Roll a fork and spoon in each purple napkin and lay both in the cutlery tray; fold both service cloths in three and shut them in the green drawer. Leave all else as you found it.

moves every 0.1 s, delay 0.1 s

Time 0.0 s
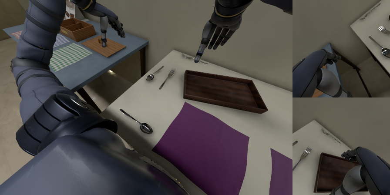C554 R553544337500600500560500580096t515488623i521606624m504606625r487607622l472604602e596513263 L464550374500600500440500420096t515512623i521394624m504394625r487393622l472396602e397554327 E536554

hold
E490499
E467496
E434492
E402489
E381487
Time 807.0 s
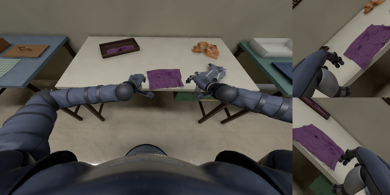C557 R571618348492594534477465591058t515510624i523584625m507584625r490540566l478539559e638555258 L495615349509594533475535410058t515490625i524417626m506416625r490460566l478460559e403582303 E500557

R496516506511500503500 L514519502511500497500
R496516506511501503500 L514518502511499497500
R495515506511501503500 L515518503511499497500e513518495
R496516506511500503500 L515518503511500497500e514516495
R496516507511500502500 L514518503511500497500e514517494
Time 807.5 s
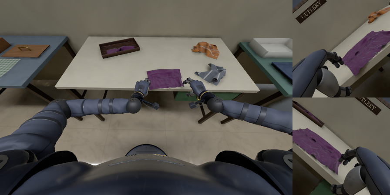C557 R568626352487584553481446582059t515510624i523584625m507584625r490540566l478539559e636564260 L504625351514584552478554419059t515490625i524416626m506416625r490460566l478460559e410593300 E500557

R495516506511500502500 L514519503511499497500e515518493
R496516506512500503500 L515518503511499497500
R496515506511500503500 L514517502511500497500
R497509504 L508511501
R499502501502500500500
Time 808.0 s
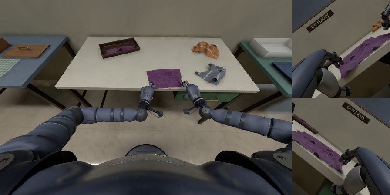C557 R566635356483571568484430569059t515510624i523584625m507584625r490540566l478539559e631576263 L511635353518571568482570431059t515490625i524416626m506416625r490460566l478460559e418603296 E500557

hold
hold
hold
hold
R500506508 L501505507
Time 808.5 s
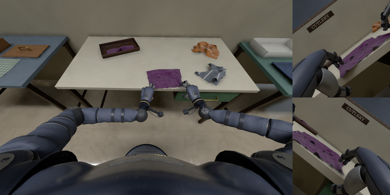C557 R566635356484571569483429569059t515510624i523584625m507584625r490540566l478539559e631577263 L512635353518571568482570431059t515490625i524416626m506416625r490460566l478460559e419603295 E500557

R500511515 L501510512501500500500
R500511515 L501512512
R500509511 L500510509
R500508505 L500508504
R500507501e497502505 L500506501
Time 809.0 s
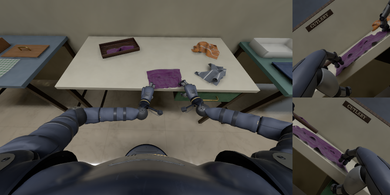C557 R566640362484571569483429569059t515510624i523584625m507584625r490540566l478539559e628581266 L512640358518570569482571432059t515490625i524416626m506416625r490460566l478460559e421604295 E500557

R500505500 L500505500
R500504501 L500504500e501499502
R500504499502500501500 L500503499502500499500
R500503497504500501500 L500503499503500499500
R500503495504500501500 L500503498504500499500
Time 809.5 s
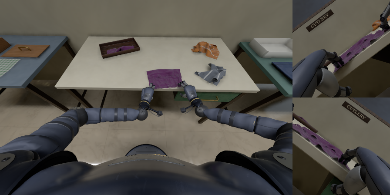C557 R566642363483569570484428567060t515510624i524585625m507585625r490540566l478539559e627582267 L512642358519569570483572433060t515490625i524416626m506415625r490460566l478460559e422605295 E500557

R500502494504500501500 L500502497504500499500
R500502493504500501500i500498500 L500502497504500499500
R500503491504500501500 L500502497504500499500
R499502489504500501500m500498500 L500502496504500499500
R499502487504500501500 L500502495505500499500
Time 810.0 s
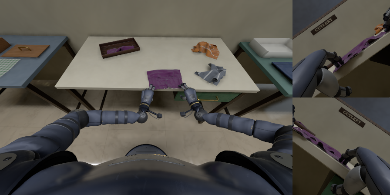C557 R566643359482562576485422561061t515510624i524586625m507585625r490540566l478539559e627584266 L512643357520563575484578439060t515490625i524415626m506415626r490460566l478460559e422607294 E500557

R500502486504500501500i500497501 L500502495505500499500i500502500m500502500
R500502487504500501500 L500501495504500499500i500502499m500502499
R500501492m499498500 Li500501500
Ri500498500 Li500499500
R500500500i500501499 Lm500500501
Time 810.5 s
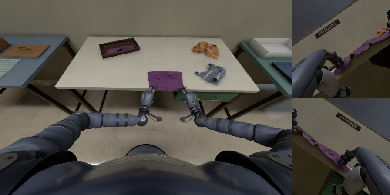C557 R566643353481557580487418556059t515510624i524583626m506585625r490540566l478539559e627586263 L512643355521557579485582445059t515490625i524416625m506417625r490460566l478460559e423608292 E500557

Lm500499501
R500500500m500498500
hold
L500500500
hold
R500500500501500500500t500501500i500499500m501499500 L500500500501500500500
R500499500505500501500t500507500i500496500m500497499r500500499 L500499500505500499500t501493499i500504500m500504499r500500499
R499499501508500502500t500504500m500496500r500500501 L501499501508500498500t500497500m500504500r500500501
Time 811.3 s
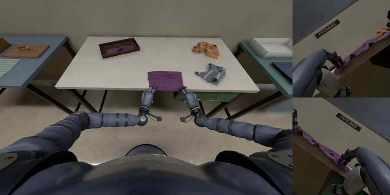C557 R566643353481557580487418555059t515510624i524584625m506584625r490540566l478539559e627586263 L512643355521557580485582445059t515490625i524416625m506416626r490460566l478460559e423608292 E500557

R499500502510500503500t500506500i500497500m500497500r500499500 L501500502510500497500t500499500i500501500m500501500r500500501
R498500503510500503500t501513499i500493500m500493499r500500497l501500498 L501500502510500497500t500492500i500505500m500505500r500500499l501500499
R499500503510500502500t500501500i500499500m500499500r499500500l501500500 L501500502510500498500t500496500i500504500m500504500r500500499l501500500e510502501
R499500503510500502500t500508499i500494500m500495500r500501499l500500499 L501500503510500498500t500494499m500504499
R499500502509500502500t499498500i500498500r500500502l500500501 L500500503509500497500t501486497i499509499m500508498r500500497l500500498
